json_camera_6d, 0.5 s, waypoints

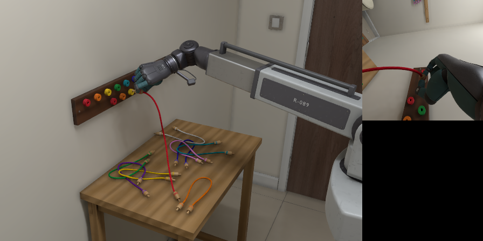R -151 -95 1285, -71 56 43, -44 11 -89, 0, tips 18 35 104, 19 60 104, 7 33 70, -8 29 64, -17 31 56. Base. Camera 784, 1 -91 -42
{"arm": {"position": [-0.151, -0.095, 1.285], "rotation": [0.547, 0.820, -0.169, -0.444, 0.113, -0.889], "gripper": 0.000, "thumb": [0.018, 0.035, 0.104], "index": [0.019, 0.060, 0.104], "middle": [0.007, 0.033, 0.070], "ring": [-0.008, 0.029, 0.064], "little": [-0.017, 0.031, 0.056]}, "base": [0.000, 0.000, 0.000]}

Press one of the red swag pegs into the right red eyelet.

{"arm": {"position": [-0.195, -0.090, 1.337], "rotation": [0.545, 0.821, -0.170, -0.448, 0.114, -0.887], "gripper": 0.000, "thumb": [0.019, 0.047, 0.096], "index": [0.021, 0.048, 0.097], "middle": [0.007, 0.033, 0.070], "ring": [-0.008, 0.029, 0.063], "little": [-0.017, 0.031, 0.057]}, "base": [0.000, 0.000, 0.000]}
